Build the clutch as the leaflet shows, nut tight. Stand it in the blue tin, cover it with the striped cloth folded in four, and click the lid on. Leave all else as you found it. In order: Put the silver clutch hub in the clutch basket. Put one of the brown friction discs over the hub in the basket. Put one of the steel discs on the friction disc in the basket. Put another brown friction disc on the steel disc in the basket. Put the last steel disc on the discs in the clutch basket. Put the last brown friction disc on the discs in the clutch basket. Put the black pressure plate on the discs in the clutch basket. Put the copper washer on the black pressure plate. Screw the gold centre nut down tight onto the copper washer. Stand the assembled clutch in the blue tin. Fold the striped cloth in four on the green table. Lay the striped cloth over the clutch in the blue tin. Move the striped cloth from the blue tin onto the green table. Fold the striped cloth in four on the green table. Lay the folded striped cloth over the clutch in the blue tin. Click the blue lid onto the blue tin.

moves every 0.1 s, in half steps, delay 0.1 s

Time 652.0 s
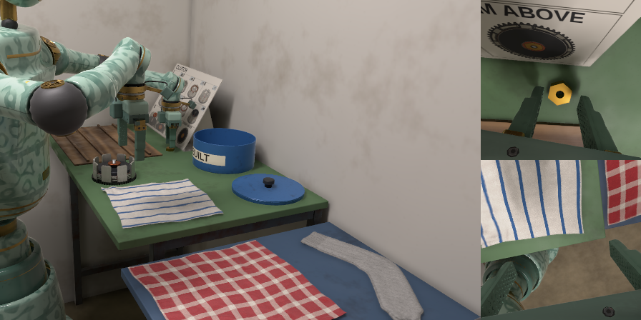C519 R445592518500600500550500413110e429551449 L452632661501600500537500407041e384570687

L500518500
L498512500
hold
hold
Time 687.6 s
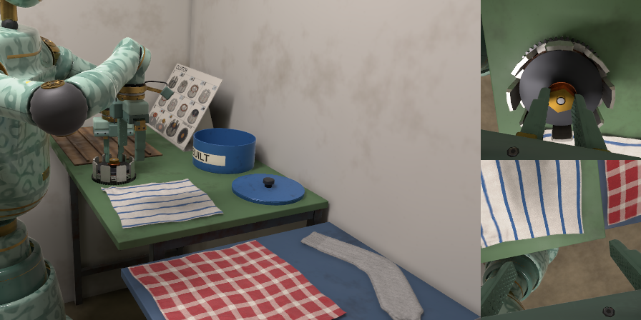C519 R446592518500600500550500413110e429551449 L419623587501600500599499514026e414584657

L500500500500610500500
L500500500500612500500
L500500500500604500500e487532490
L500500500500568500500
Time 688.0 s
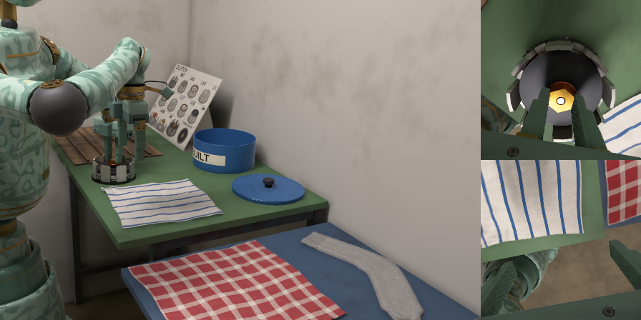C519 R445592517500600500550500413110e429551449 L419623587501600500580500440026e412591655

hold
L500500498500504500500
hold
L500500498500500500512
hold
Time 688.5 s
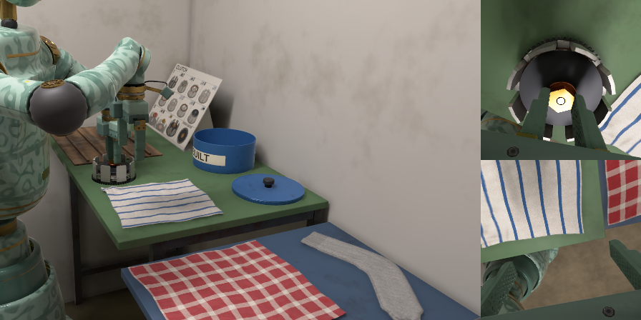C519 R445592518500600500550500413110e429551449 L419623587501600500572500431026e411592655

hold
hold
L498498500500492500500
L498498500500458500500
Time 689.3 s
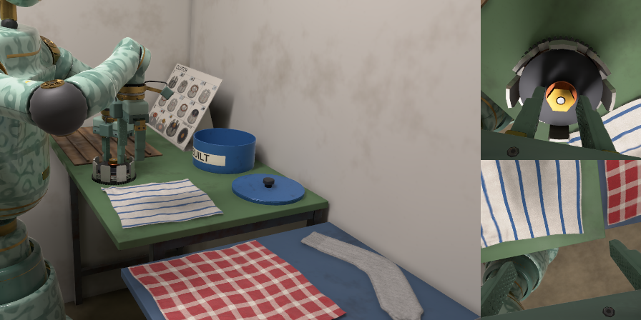C519 R446592517500600500550500413110e429551449 L419623587501600500598499482038e414586656

L500498500500394500500e509472509
L498498500500394500500
L498500500500394500500
L500500500500394500500
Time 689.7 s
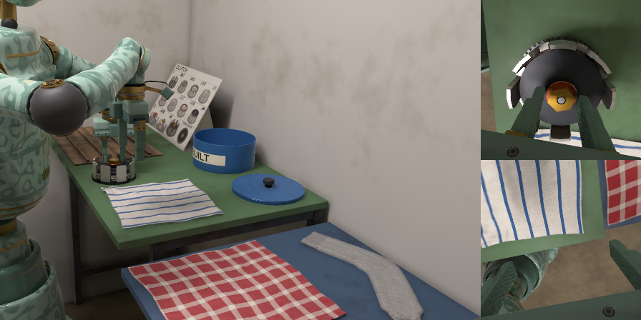C519 R446592518500600500550500413110e429551449 L419623587500600500584499554038e416580658

L500498500500394500500e509476505
L500498500500394500500
L498498500500396500500
L498498500500394500500
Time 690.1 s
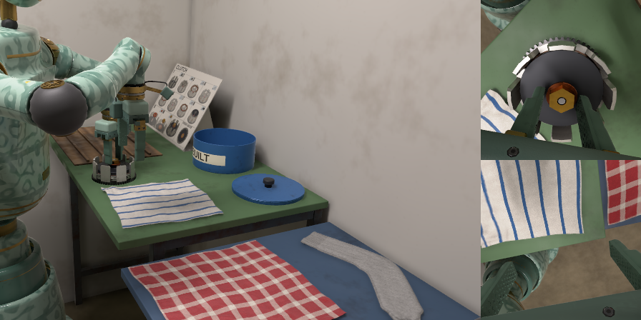C519 R446592518500600500550500413110e429551449 L419623587500600500523500597038e417574659

L498498500500394500500e506478499
L500500500500394500500
L500500500500394500500
L500498500500394500500
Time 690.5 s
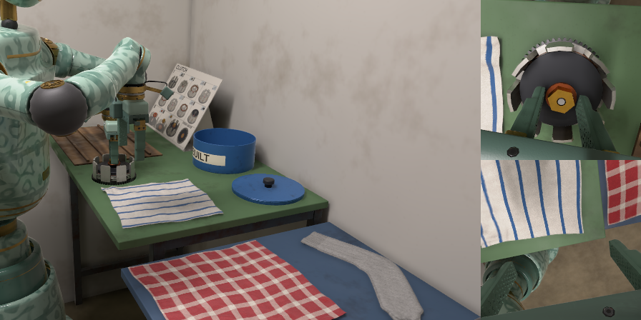C519 R446592518500600500550500413110e429551449 L419623587501600500450500586038e419569659

L498498498500394500500e506478497
L498500498500394502500
L498500500500396502500
L500498500500396500500
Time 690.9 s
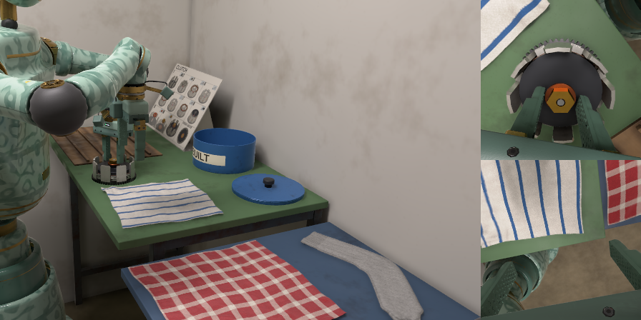C519 R446592517500600500550500413110e429551449 L419623587500600500402500519038e420564659

L500498500502402500500
L500498500500436500500
L498500500500474500500
L498500500
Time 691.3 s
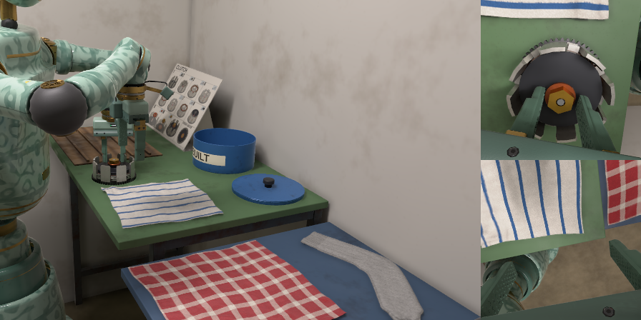C519 R446592517500600500550500413110e429551449 L419623587501600500404501472038e421561659

hold
hold
L498498500500502500462
Le498508500
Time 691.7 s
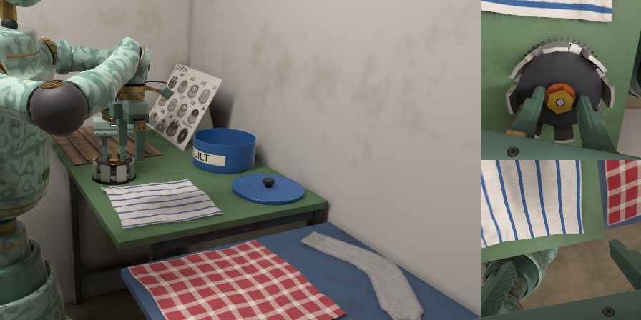C519 R446592517500600500550500413110e429551449 L419623587501600500404501472034e421561658

L500500500500500500500
hold
L498500500500508500500
L498500500500546500500
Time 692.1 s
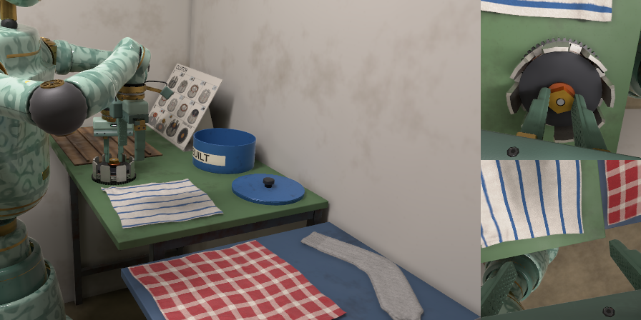C519 R445592517500600500550500413110e429551449 L419623587501600500404501474026e421562658

L498500500500588500500
L500500500500610500500
L500500500500616500500e494530501
L500500500500616500500
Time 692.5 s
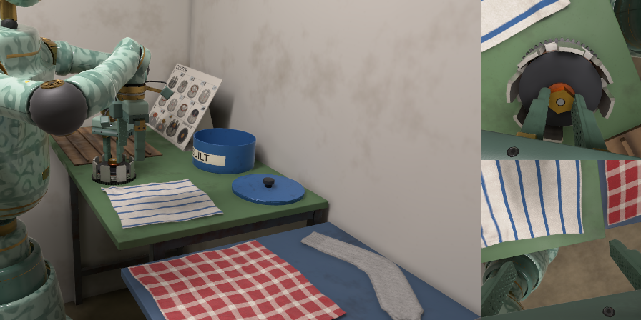C519 R445592518500600500550500413110e429551449 L418623587501600500410501543026e420566659

L500500500500616500500
L500500500500616500500
L502500500500612500500e492530499
L500500500500496500500
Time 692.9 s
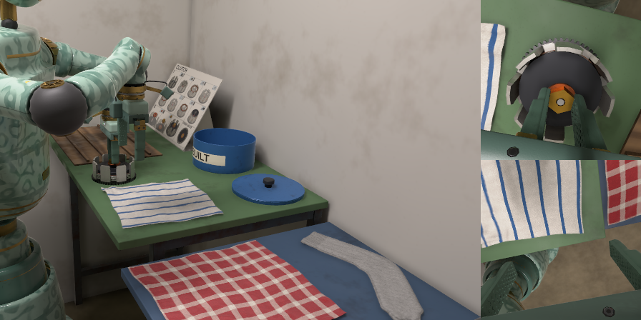C519 R445592518500600500550500413110e429551449 L418623587501600501469500595026e418571659

hold
hold
hold
hold
hold
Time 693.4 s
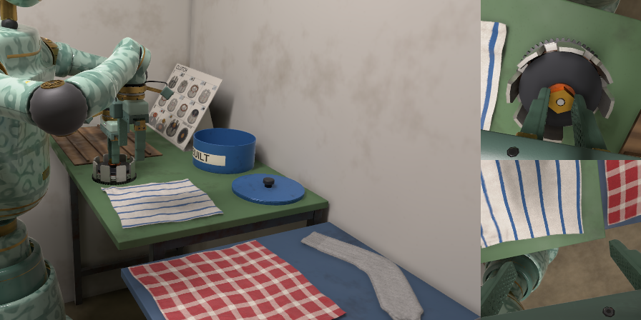C519 R446592517500600500550500413110e429551449 L419623587501600501450500587026e419570659

L498504500
L498510500
L498516500
L498520500
L498522500500508500500
L498522500500520502500
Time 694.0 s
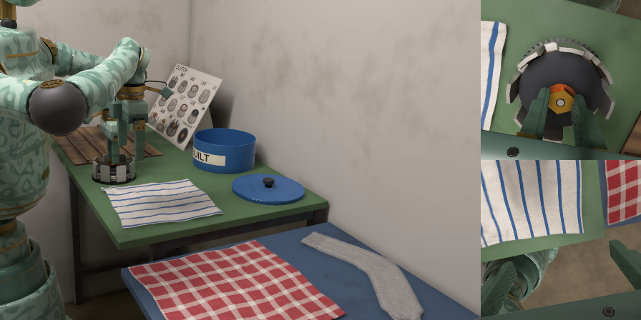C519 R445592517500600500550500413110e429551449 L419624587502600500451501587027e418570659

L498522500500530502500
L498522500500534502500
L498522500500534502500
L498524500500534502500
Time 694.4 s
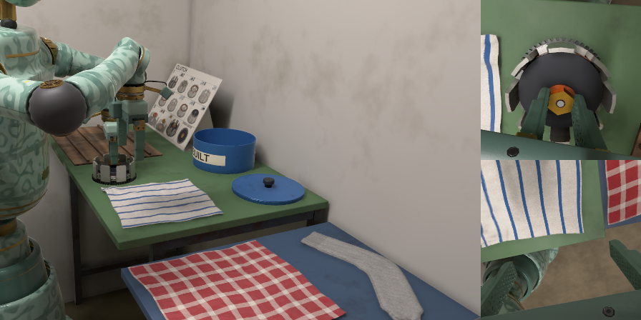C519 R445592517500600500550500413110e429551449 L418624587502600501471500596027e418571659

L498524500500534502500
L498524500500534502500
L498524500500534502500
L498524498500534500500
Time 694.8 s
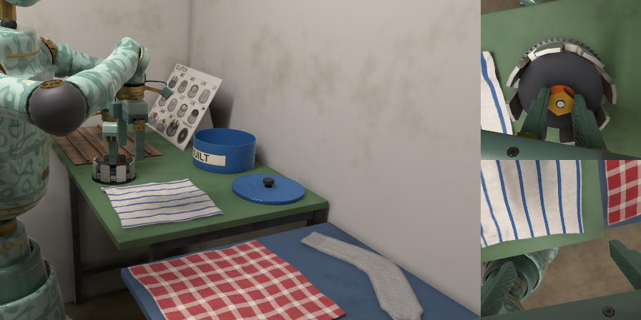C519 R445592517500600500550500413110e429551449 L418624587501600500492500600026e418573659

L498524498500528500500
L498524498500522500500
L498524498500516500500
L498524498500514500500
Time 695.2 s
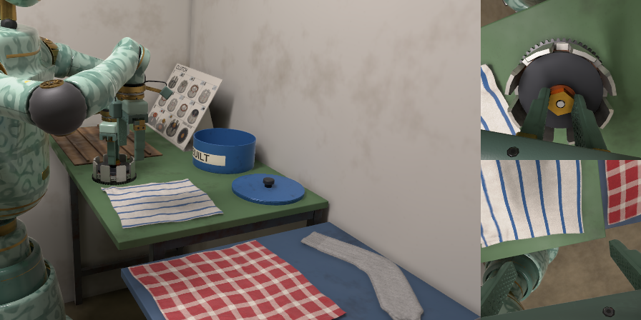C519 R445592518500600500550500413110e429551449 L418624587501600500507500600026e418573659

L498524498500514500500
L498524498500514502500
L498524498500514502500
L498524498500514500500
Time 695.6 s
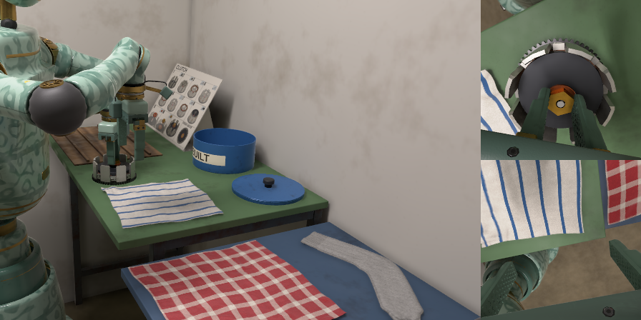C519 R445592518500600500550500413110e429551449 L418624587501600500514499599026e417574659

L498524498500516500500
L498524498500516502500
L498524498500516502500
L498524498500516500500
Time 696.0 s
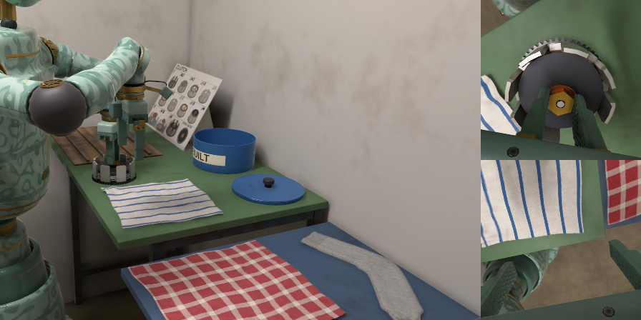C519 R445592518500600500550500413110e429551449 L418624587501600500521499598026e417574659

L498526498500516500500
L498524498500516502500
L498524498500516502500
L498524498500516502500
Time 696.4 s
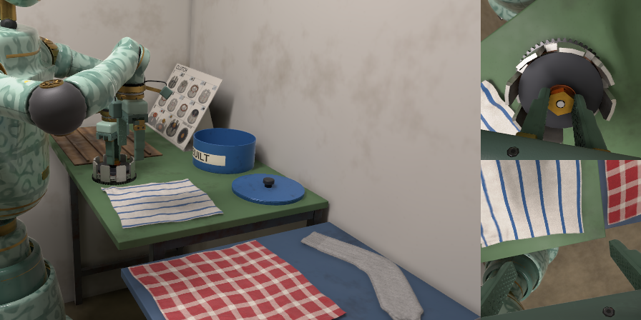C519 R445592518500600500550500413110e429551449 L418624587501600500528499596026e417574659

L498526498500516500500
L498526498500516500500
L498524498500522502500
L498524498500530502500
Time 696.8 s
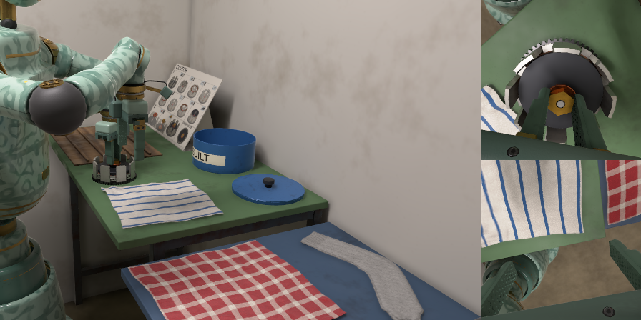C519 R445592518500600500550500413110e429551449 L419624587501600500539499592026e417575659

L498524498500528500500
L498526498500522500500
L498524498500516500500
L498524498500516500500
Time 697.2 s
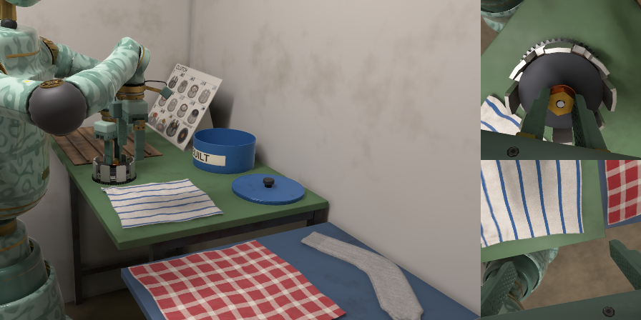C519 R445592518500600500550500413110e429551449 L419624587501600500549499587026e417575659

L498526498500516500500
L498524498500516500500
L498524498500522500500
L498526498500530500500
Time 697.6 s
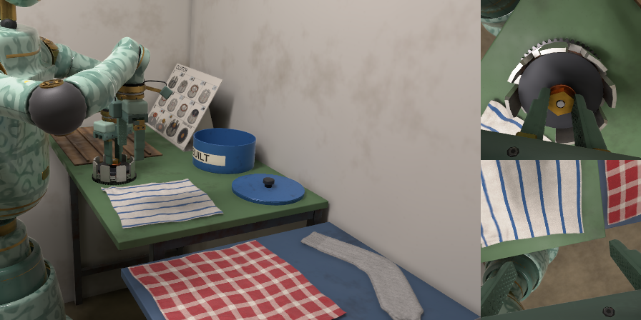C519 R445592518500600500550500413110e429551449 L419624587501600500556499583026e417576659

L498524498500536500500
L498524498500536500500
L498526498500536500500
L498526498500536500500
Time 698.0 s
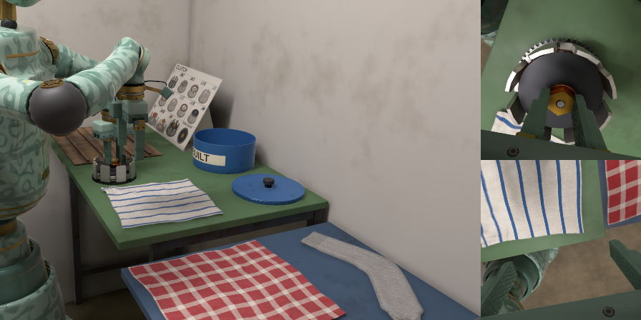C519 R445592518500600500550500413110e429551449 L419624587501600500573499568026e416577659

L498524498500532500500
L497524496500524500500
L497524496500518500500
L497526496500516500500
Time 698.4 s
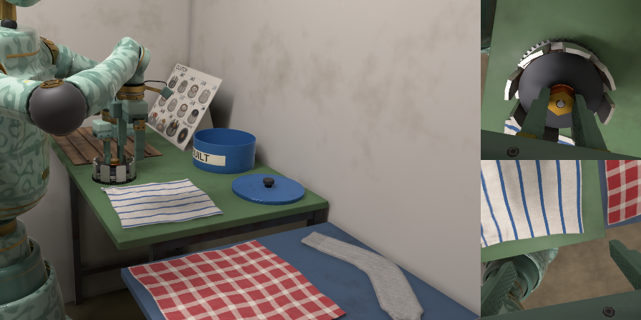C519 R445592518500600500550500413110e429551449 L419624587501600500582499557026e416578659

L498524498500516500500
L498524498500516500500
L498524498500516500500
L497526496500516500500
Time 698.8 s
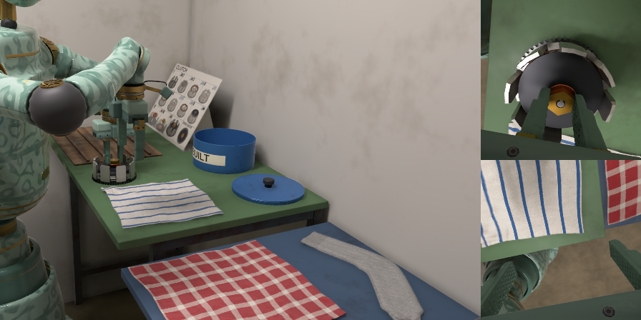C519 R445592517500600500550500413110e429551449 L419624587501600500586499551026e416578659

L497526496500518500500
L497524496500518500500
L498524498500518500500
L498524498500516500500
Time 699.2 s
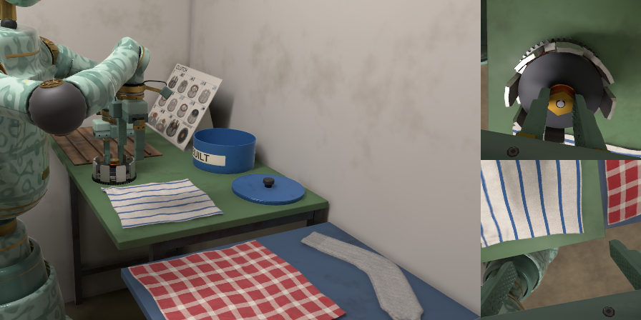C519 R445592517500600500550500413110e429551449 L419624587501600500590499544026e416578659

L498526498500516500500
L498526498500518500500
L496524499500518500500
L496524499500518500500
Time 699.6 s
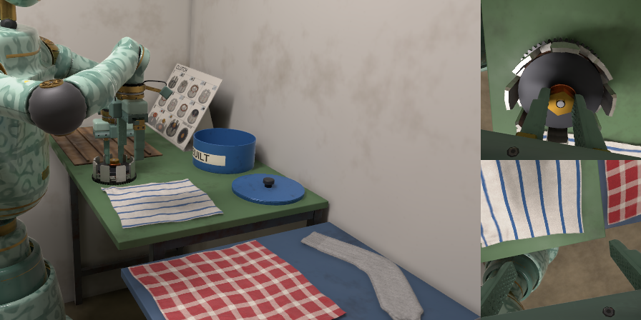C519 R445592517500600500550500413110e429551449 L419624587501600500593499538026e416579659

L496526499500516500500
L496526499500516500500
L496524499500522500500
L496524499500532500500
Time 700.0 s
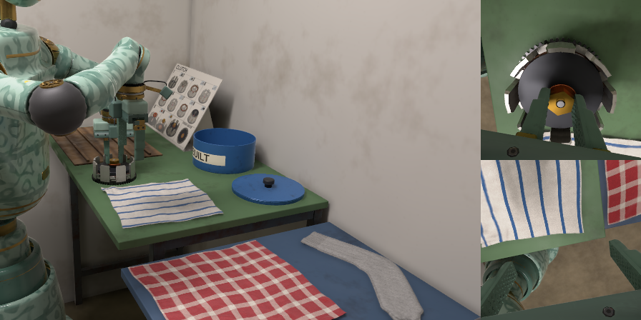C519 R445592517500600500550500413110e429551449 L419624587501600500596499528026e416579659

L496524499500538500500
L500500500500490500500
hold
hold
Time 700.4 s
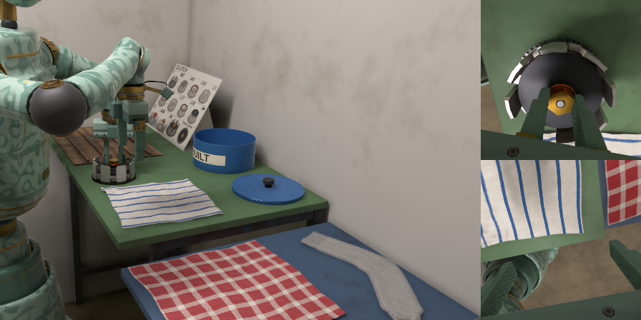C519 R446592517500600500550500413110e429551449 L419624587501600500596499529026e416579659

hold
hold
L498488500
L500474502500498500500
L515448508500492500500
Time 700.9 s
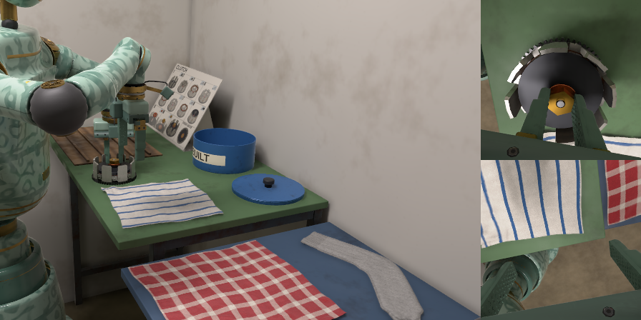C519 R446592518500600500550500413110e429551449 L419623587500600500595499530026e416577659

L530430516500486498500
L552432529500476498500
L568436537500468498500
L574442543500464498500
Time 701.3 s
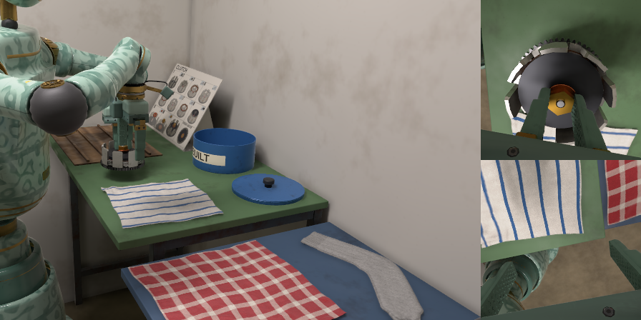C519 R446592518500600500550500413110e429551449 L428611593500600501590500545026e416566663

L574446543500462498500
L572452543500462498500e490478515
L572452543500464498500e493480511
L572454543500464498500e497472506
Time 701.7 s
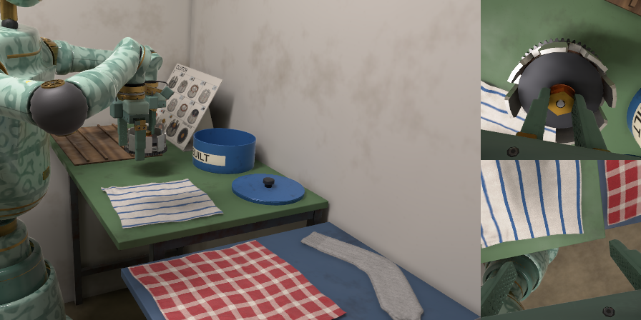C519 R446592518500600500550500413110e429551449 L444602601500600500574500567026e415561667

L574454543500464498500e501466504
L572458543500464498500e502470500
L570464543502464500500e505476495
L570470543502464500500e509480491
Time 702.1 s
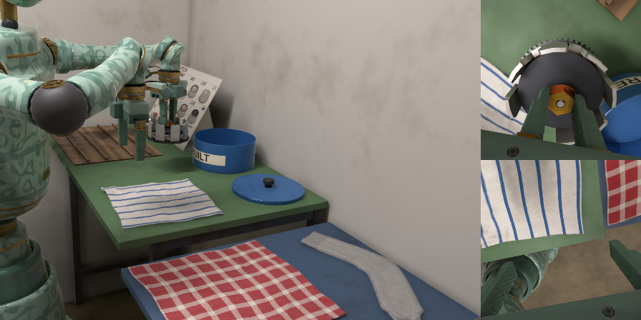C519 R446592518500600500550500413110e429551449 L459595611500600500554500584026e415555666

L572476541500464498500e512484486
L574482543500464498500e516488482
L572488543502464498500e517490478
L570492541502464500500e522494471
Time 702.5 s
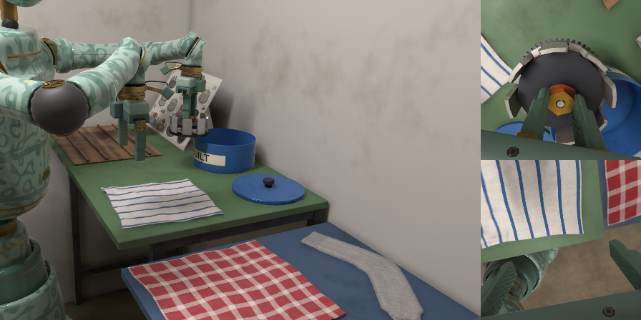C519 R446592518500600500550500413110e429551449 L477593621501600500527500596026e418554663

L570492541502464500500e524492467
L572494541500464498500e525494462
L572496541502464498500e526492454
L566496540502468500500e529492446
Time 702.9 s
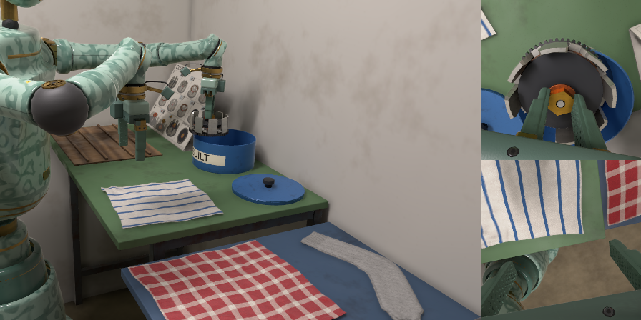C519 R446592518500600500550500413110e429551449 L491594628501600500505500600026e424553655

L557496535502470500500e532490439
L541494523500478498500e526490450
L524492513502486498500e516488466
Le508494483
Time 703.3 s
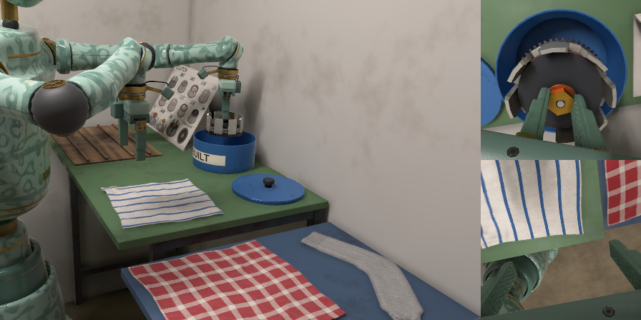C519 R446593518500600500550500413110e429551449 L500595634501600500488500599026e428552645

L500488500
L498488498
L498490498500500500500
hold
